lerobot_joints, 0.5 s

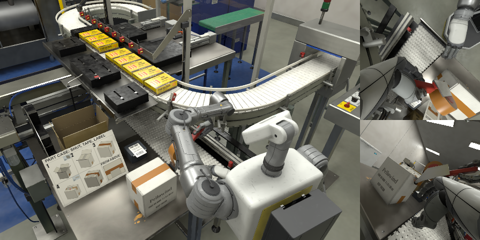R joints 1 35 -54 114 -34 -19 58, 464 -32 144, 46 41 -79, 58 53 62, 59, tips 13 14 134, 25 88 135, 7 89 135, -11 89 132. L joints 96 10 -86 74 88 -99 -6, 618 -45 354, 5 85 -52, -11 52 85, 16, tips 16 -32 134, 24 -64 135, 7 -65 134, -11 -56 129. Torso joints 761. Base. Camera -359 561 1362, 70 -36 -62, -45 -89 1
{"right_j1.pos": 1.3, "right_j2.pos": 35.2, "right_j3.pos": -54.1, "right_j4.pos": 114.2, "right_j5.pos": -34.3, "right_j6.pos": -18.7, "right_j7.pos": 57.6, "right_grip.pos": 57, "right_thumb_x.pos": 12.6, "right_thumb_y.pos": 13.6, "right_thumb_z.pos": 133.5, "right_index_x.pos": 24.6, "right_index_y.pos": 88.1, "right_index_z.pos": 135.1, "right_middle_x.pos": 6.8, "right_middle_y.pos": 88.9, "right_middle_z.pos": 135.0, "right_ring_x.pos": -11.3, "right_ring_y.pos": 88.9, "right_ring_z.pos": 131.6, "left_j1.pos": 96.1, "left_j2.pos": 10.4, "left_j3.pos": -85.6, "left_j4.pos": 74.5, "left_j5.pos": 88.0, "left_j6.pos": -98.7, "left_j7.pos": -5.8, "left_grip.pos": 16, "left_thumb_x.pos": 15.5, "left_thumb_y.pos": -31.9, "left_thumb_z.pos": 134.0, "left_index_x.pos": 24.4, "left_index_y.pos": -64.3, "left_index_z.pos": 135.1, "left_middle_x.pos": 6.6, "left_middle_y.pos": -64.8, "left_middle_z.pos": 134.1, "left_ring_x.pos": -11.4, "left_ring_y.pos": -56.0, "left_ring_z.pos": 129.5, "t1.pos": 760.7, "forward.pos": 0.0, "left.pos": 0.0, "turn_left.pos": 0.0}

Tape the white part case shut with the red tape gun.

{"right_j1.pos": 1.3, "right_j2.pos": 35.1, "right_j3.pos": -54.1, "right_j4.pos": 114.2, "right_j5.pos": -34.3, "right_j6.pos": -18.8, "right_j7.pos": 57.6, "right_grip.pos": 56, "right_thumb_x.pos": 12.7, "right_thumb_y.pos": 13.4, "right_thumb_z.pos": 133.6, "right_index_x.pos": 24.6, "right_index_y.pos": 87.4, "right_index_z.pos": 135.1, "right_middle_x.pos": 6.7, "right_middle_y.pos": 89.0, "right_middle_z.pos": 135.0, "right_ring_x.pos": -11.3, "right_ring_y.pos": 88.9, "right_ring_z.pos": 131.6, "left_j1.pos": 96.5, "left_j2.pos": 3.7, "left_j3.pos": -89.6, "left_j4.pos": 63.3, "left_j5.pos": 88.5, "left_j6.pos": -104.8, "left_j7.pos": -12.4, "left_grip.pos": 1, "left_thumb_x.pos": 8.5, "left_thumb_y.pos": -66.9, "left_thumb_z.pos": 119.0, "left_index_x.pos": 22.5, "left_index_y.pos": -47.7, "left_index_z.pos": 128.7, "left_middle_x.pos": 6.0, "left_middle_y.pos": -56.7, "left_middle_z.pos": 130.7, "left_ring_x.pos": -11.4, "left_ring_y.pos": -55.9, "left_ring_z.pos": 129.5, "t1.pos": 761.0, "forward.pos": 0.0, "left.pos": -0.1, "turn_left.pos": 0.0}
